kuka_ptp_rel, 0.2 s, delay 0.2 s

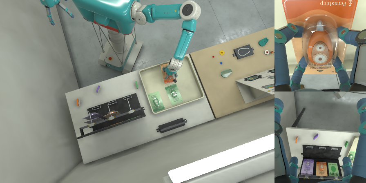R joints 149 41 -84 66 142 -116 -22, 332 -69 497, 0 0 -100, 0 100 0, 126, tips 0 -73 123, 72 0 123, 0 72 123, -72 0 123. L joints 28 126 -55 111 117 -55 165, 287 598 76, 2 2 -100, 98 -20 2, 61, tips 0 38 123, 38 0 123, 0 -37 122, -36 0 122. Torso joints 334. Base. Camera 662 488 1201, -14 -5 -99, -38 93 0

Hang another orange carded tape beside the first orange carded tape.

L: PTP_REL {A1 0.44, A2 0.06, A3 2.58, A4 3.41, A5 -5.23, A6 0.04, A7 -5.20}
L: GRIP(46.1)
